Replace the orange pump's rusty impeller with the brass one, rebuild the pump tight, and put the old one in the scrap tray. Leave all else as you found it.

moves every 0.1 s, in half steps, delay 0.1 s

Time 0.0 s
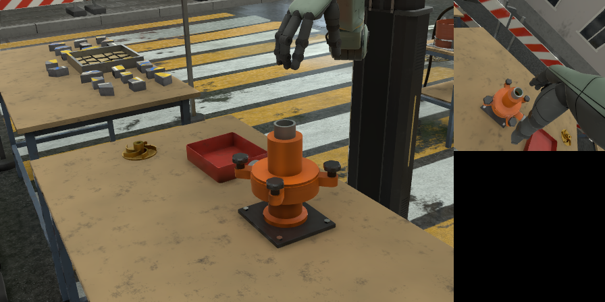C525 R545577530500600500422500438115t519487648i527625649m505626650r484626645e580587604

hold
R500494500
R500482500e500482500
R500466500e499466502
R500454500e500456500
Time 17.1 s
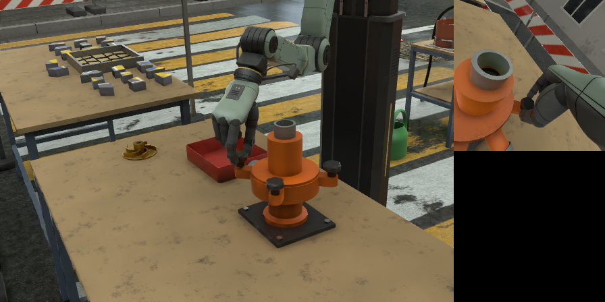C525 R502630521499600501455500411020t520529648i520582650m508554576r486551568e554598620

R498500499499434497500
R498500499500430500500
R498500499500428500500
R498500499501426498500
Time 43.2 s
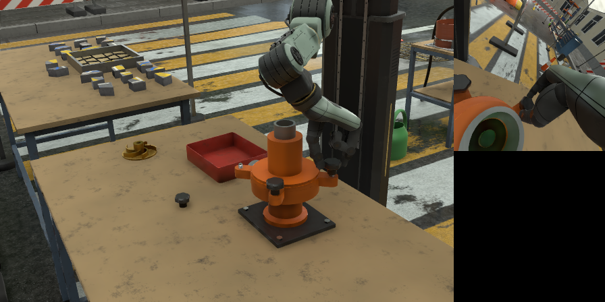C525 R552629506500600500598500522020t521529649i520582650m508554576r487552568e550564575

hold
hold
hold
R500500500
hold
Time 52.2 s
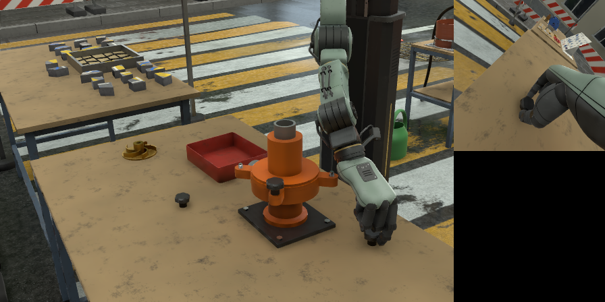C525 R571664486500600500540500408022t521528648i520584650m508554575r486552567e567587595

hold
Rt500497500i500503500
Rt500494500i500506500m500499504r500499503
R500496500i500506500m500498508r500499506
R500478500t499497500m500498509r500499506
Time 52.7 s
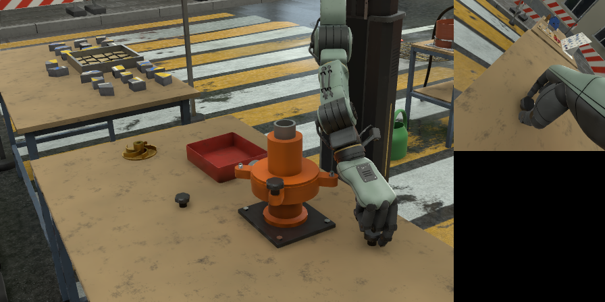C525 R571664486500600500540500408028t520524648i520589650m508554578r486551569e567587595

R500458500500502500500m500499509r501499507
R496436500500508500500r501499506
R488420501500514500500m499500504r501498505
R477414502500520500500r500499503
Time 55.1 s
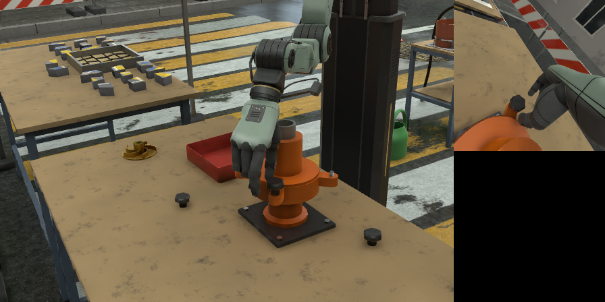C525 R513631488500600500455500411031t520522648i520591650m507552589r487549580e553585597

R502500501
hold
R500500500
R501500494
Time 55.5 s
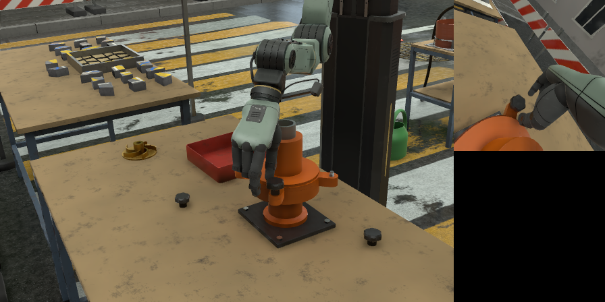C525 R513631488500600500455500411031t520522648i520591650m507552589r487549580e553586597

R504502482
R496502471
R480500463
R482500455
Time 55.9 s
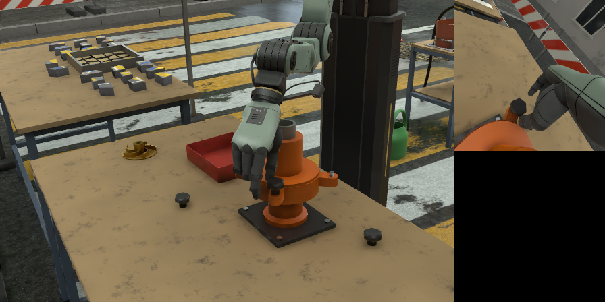C525 R513631485500600500455500411036t517516648i520591650m507552589r487549580e552583594

R500500446t506509500
R527500453t509510501
R549500473t511507501
R555500501t511501501
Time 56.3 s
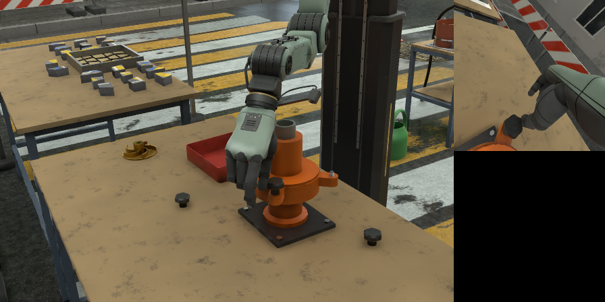C525 R512631475500600500456500410025t516528648i520591650m507552589r487549580e551575585

R547502527t507496501
R524502545t503495501
R498500550t499495500
R474500539t496495500
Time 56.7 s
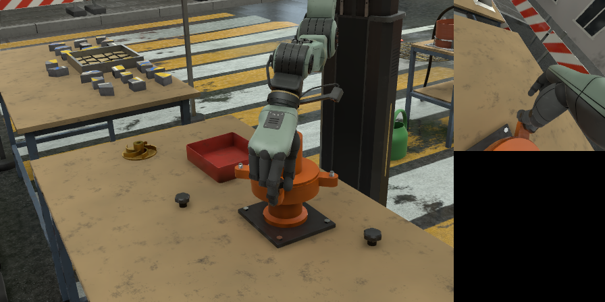C525 R521631481500600499455499411026t527526649i520591650m507552589r487549580e556584593

R455502523t491495500
R445500502
R447500476t489506499
R468502455t492512499
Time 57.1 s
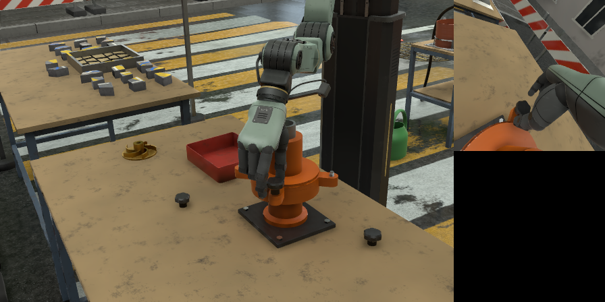C525 R513631485500600500455500411042t520510649i520591650m507552589r487549580e551582592

R499500444t498514499
R527498453t503513499
R547498472t507509500
R554500500t508503501
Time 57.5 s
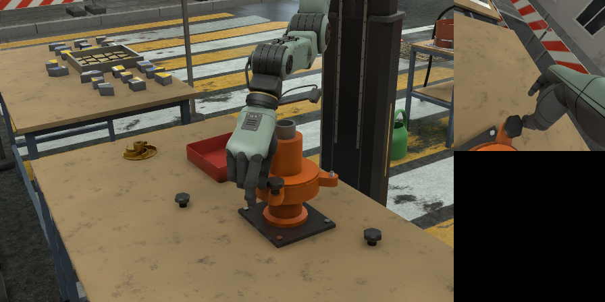C525 R513631475500600500455500411024t512528647i520591650m507552589r487549580e551576585

R548502526t508496501
R525504544t506491502
R499504553t502487502
R473502545t498486502
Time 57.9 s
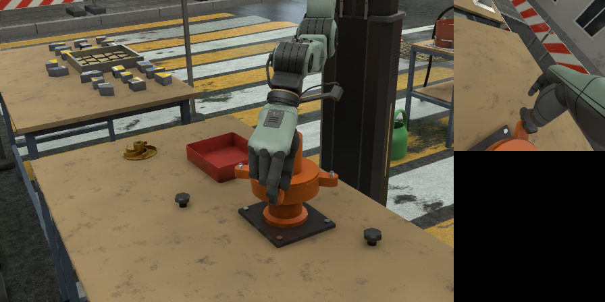C525 R521630480500600499455499411021t526531647i520591650m507552589r487549580e556583593

R453502528t493488501
R443504503t490493500
R447504476t489502500
R471500455t492508500
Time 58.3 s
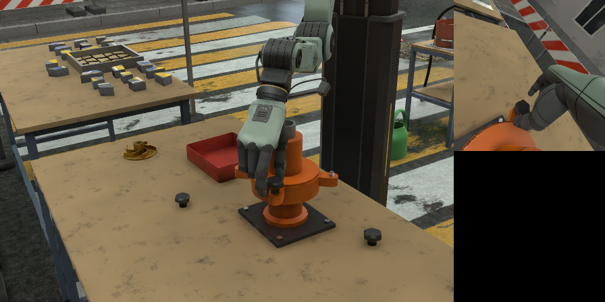C525 R512631485500600500455500411043t521509649i520591650m507552589r487549580e551582592

R501498445t497513500
R527498453t503513500
R547498472t509511500
R556500499t510505500
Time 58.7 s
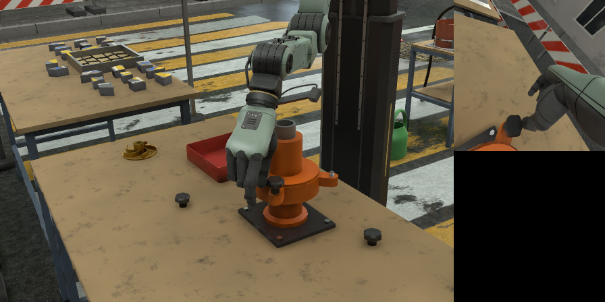C525 R512630475500600500455500411027t509526648i520591650m507552589r487549580e551576586

R550500525t510497501
R530504544t507491501
R499504553t504487502
R471502546t499488501
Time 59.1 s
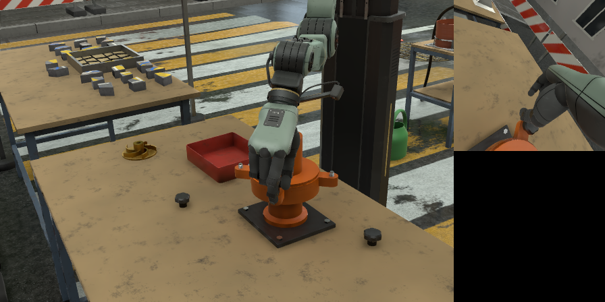C525 R521630480500600499455499411023t525529648i520591650m507552589r487549580e556583593

R453502528t495490501
R453506519t492495501
R466508519t491502500
R486506515t493505500
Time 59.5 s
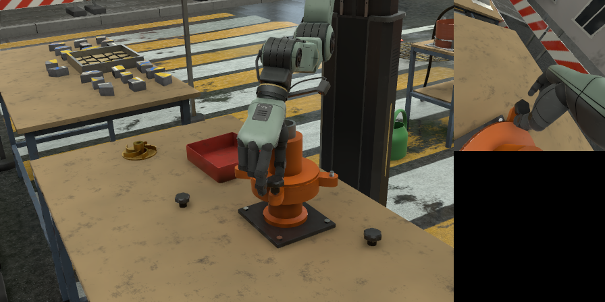C525 R513630487500600500455500411037t523515649i520591650m507552589r487549580e553585596

Rt497505500
Rt500504500
hold
hold
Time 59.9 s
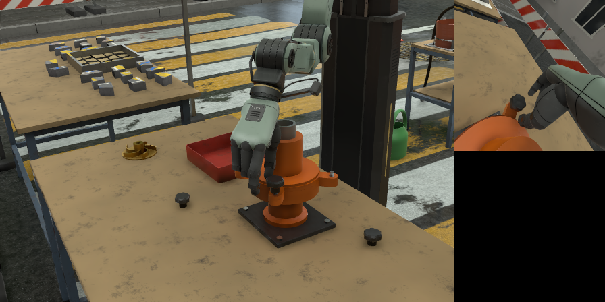C525 R513631489500600500455500411032t519520649i520591650m507552589r487549580e553586597

R502500492
R506496483t500501500
R499494475
R483496467
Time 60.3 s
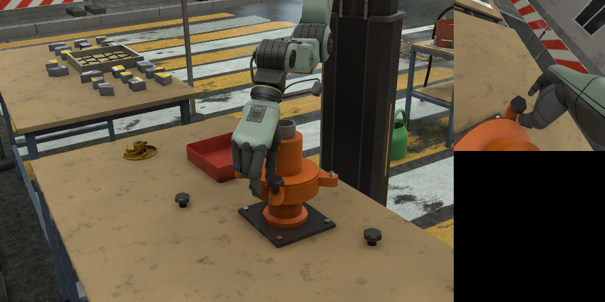C525 R513630486500600500455500411034t518519649i520591650m507552589r487549580e552584594

R479496456t503506499
R493498450t505509499
R516498454t508510500
R539498466t510507500
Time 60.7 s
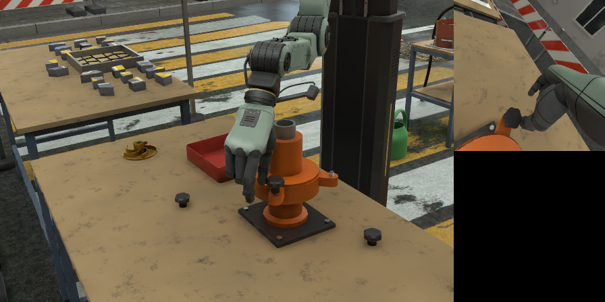C525 R510630478500600500456500410031t513521648i520591650m507552589r487549580e550576586

R551498487t510502501
R550502511t508497501
R534502530t504495501
R517500542t501495500
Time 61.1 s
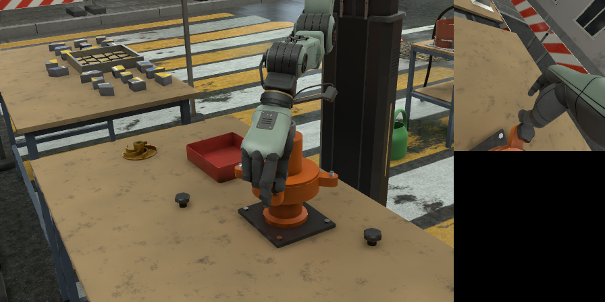C525 R520630476500600500455500411026t524527648i520591650m507552589r487549580e555580589

R511500537t497495500
R514502520t495496500
R506500521t494497500
R485498535t497499500
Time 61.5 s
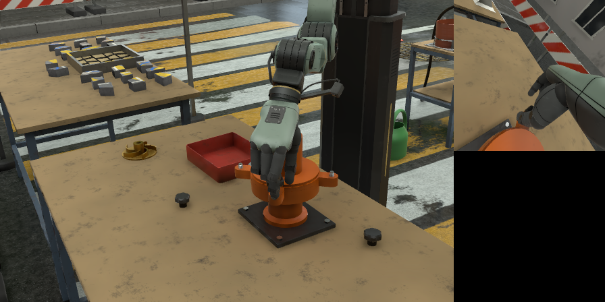C525 R523630483500600499455499411031t522522649i520591650m507552589r487549580e557585595

R478500536500514500500t498500500
R485498517500536500500
R499500502503554499500
R503500495503562499500
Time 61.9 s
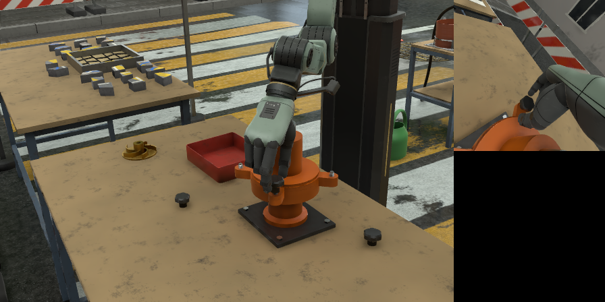C525 R519630489500600499440500420031t519521649i520591650m507552589r487549580e559586596

R504500497502566501500
R501500498501570503500
R500498500499572502500
R501498498500568500500
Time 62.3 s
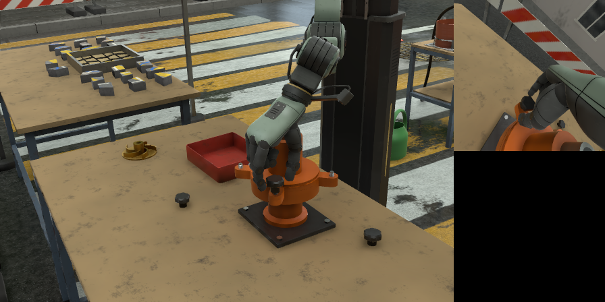C525 R519630488500600500411500454031t519521649i520591650m507552589r487549580e562582590

R501500498502564501500
R501500498502560501500
R501498498502550501500
R500498500500542500500
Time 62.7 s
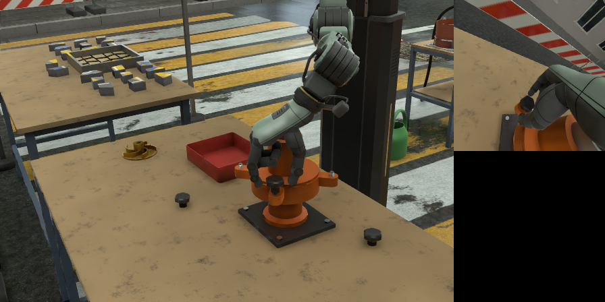C525 R520630488500600500400500502031t519521649i520591650m507552589r487549580e563570577

R500498500500532500500
R500498500502516501500
hold
R499500502501500498500
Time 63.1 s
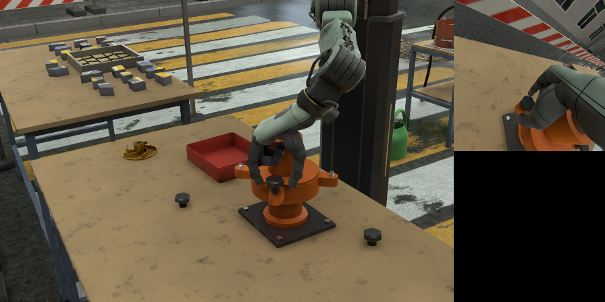C525 R519630488499600500403499526031t519521649i520591650m507552589r487549580e563558568

hold
hold
R500500500t500503500i499498500
Rt500506500i499494500
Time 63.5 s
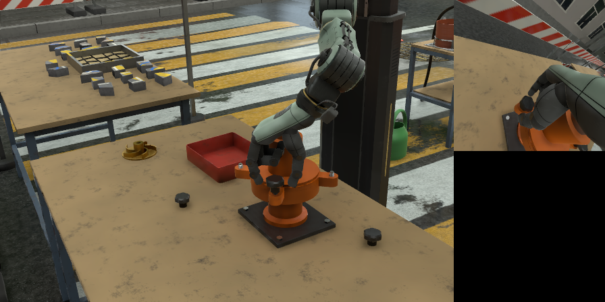C525 R519630488500600500403500525030t519522649i520591650m507552589r487549580e563558569

Rt500509500i500491500
Rt500510500i501489500
Rt500503499i500496499
Rt501507498i501491498m500501498r500500497
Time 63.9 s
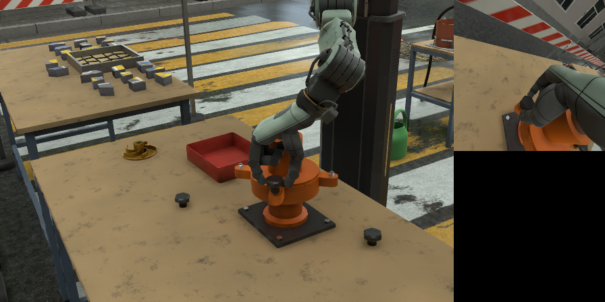C525 R519630488500600500403500525020t519529649i520585650m508552589r487549580e563558569

Rt501515496i502484496m501500496r500500496
Rt502517496i503483496
R501498498500494500500t502518496i503481495m500500496r500500497
R501498498500480500500m500500496r500500497
R500498500500466500500t501517496m500500496r500500497
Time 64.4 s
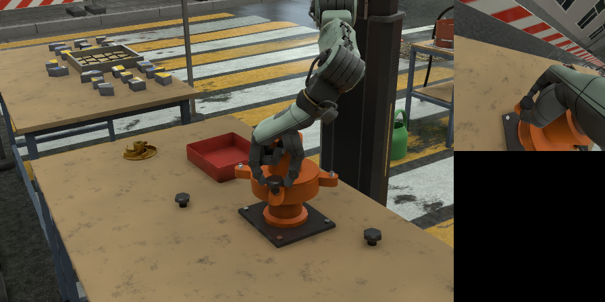C525 R519630488500600501402500522018t520530648i520584650m508552584r487549575e563562571

R500498500499460502500m500500496r500501497
R500498500497452501500m500500496r500501497
R500498500498442499500
R500498500500436500500m500501497r500501497
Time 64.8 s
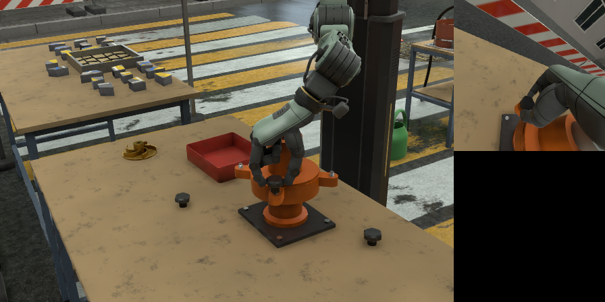C525 R519630488500600500401500488018t519530648i520584650m508552579r487550571e563576583

R500500500500432500500
R500500500498432499500
R502498501498432499500t502518496m500501499r500501498
R500498500500434500500
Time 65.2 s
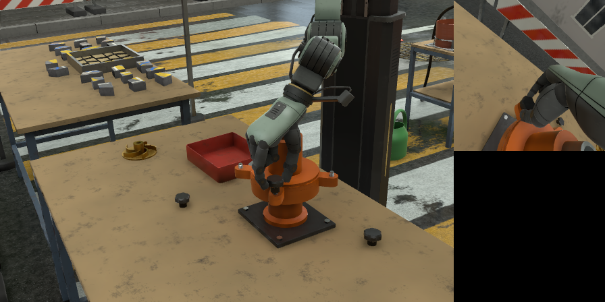C525 R519630488500600500419500441019t519530648i520583650m508553576r487551569e560585594

R500500500500436500500
R500500500498436499500
R500500500498436499500
R500500500500438500500
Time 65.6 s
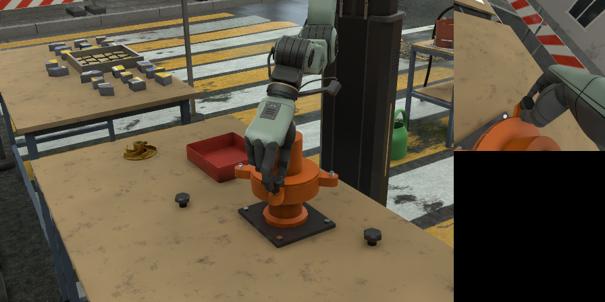C525 R519630488500600500457500410019t519530648i520583650m508554576r487551567e555587598

R501500498500438500500
R501500498498438499500
R500500500498436499500
R500500500501436498500
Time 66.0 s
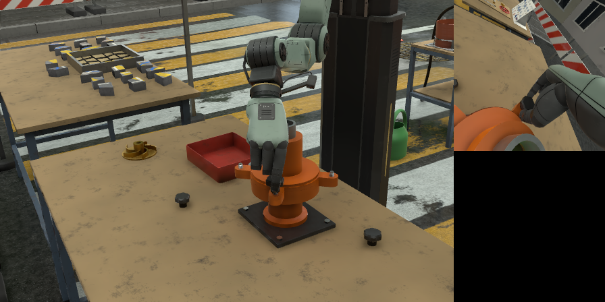C525 R519630488499600500503500400020t519530648i520583650m508554576r487551567e548583595

R501500498501436498500
R500500500500436500500
R502500501500438500500
R502500501501448498500
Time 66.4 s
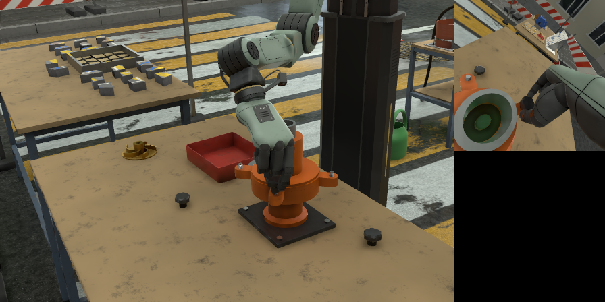C525 R519630488499600500545500411020t519529648i520583650m508554576r487551567e541575589

R500500500501456498500
R501500498500462500500
R502494501500476500500
R502488501
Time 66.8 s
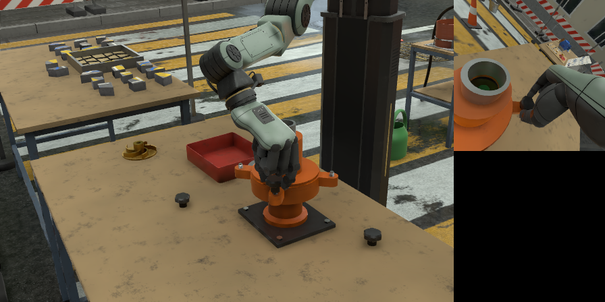C525 R519630488500600500575500434020t519529648i520582650m508554576r487551567e534560579

hold
hold
hold
hold
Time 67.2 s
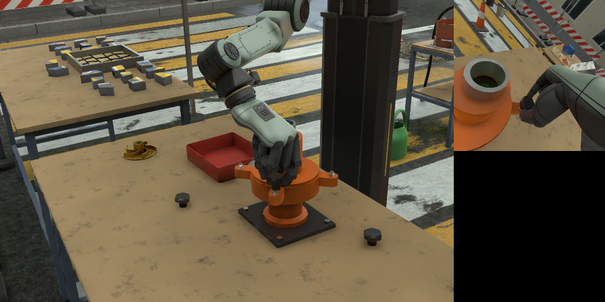C525 R520628488500600500576500435020t519529648i520583650m508554576r487551567e534560579

R496484503500504500500
R490470506500508500500
R473478518500514500500
R456496530500520500500
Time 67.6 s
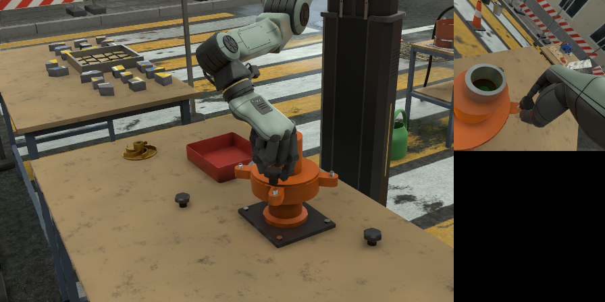C525 R517624490500600500572500430020t519529648i520583650m508554576r487551567e534564582

R438514541500532500500t502519495i502483496
R425528548501542498500
R421540552501550498500
R423544553500554500500
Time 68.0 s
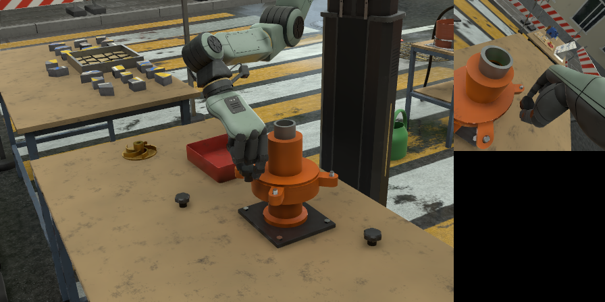C525 R501629500501600500548500412019t520530648i520583650m508554576r487551567e532574594

R423548553499556502500
R424550550499554502500
R428554547501554503500
R431560544502552501500
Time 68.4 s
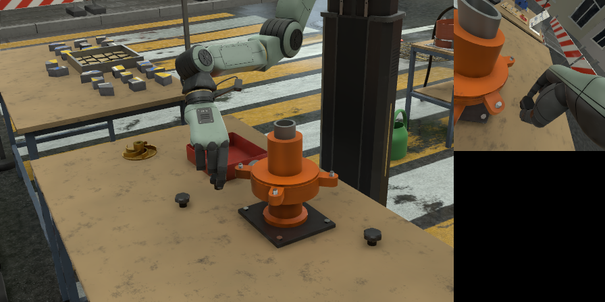C525 R485641511501600500507500400019t520530648i520583650m508554576r487551567e533584606

R442564536499546502500
R454568531501540503500
R470568521501532503500
R483566512499524502500
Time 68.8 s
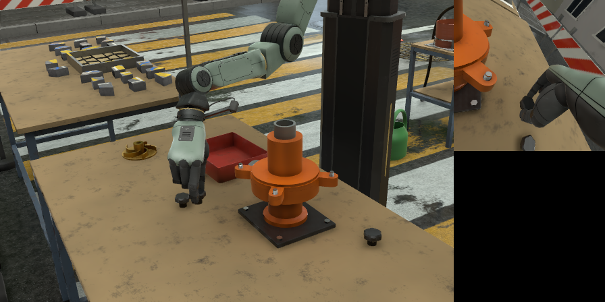C525 R474655518501600500477500403019t520530648i520583650m508554576r487551567e534587611

R493554505499514502500
R498536499
R501518498
hold
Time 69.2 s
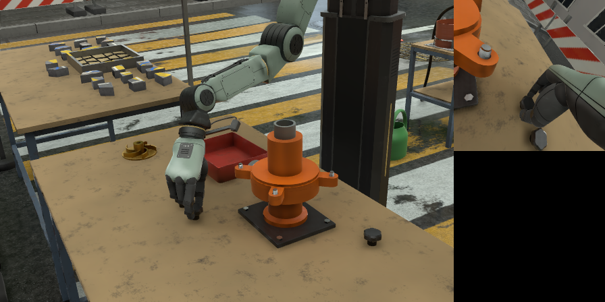C525 R473664519500600500471500404019t520530648i520583650m508554576r487551567e534587610

hold
hold
Rt501509498i501491498
R500502500t499500500i500499500
Rt500499500i500501500
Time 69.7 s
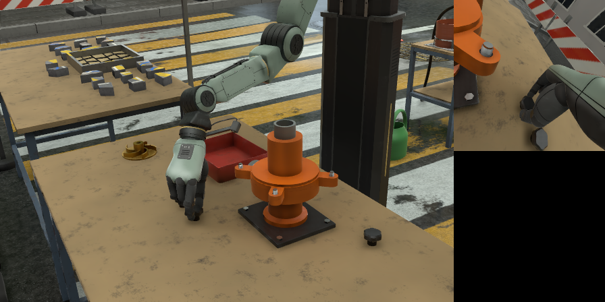C525 R473664519500600500471500404020t520530648i520584650m508554576r487551567e534587611

hold
R500502500t500499500i500501500
Ri500501500
Rt500495500i500505500m500500501r500500501
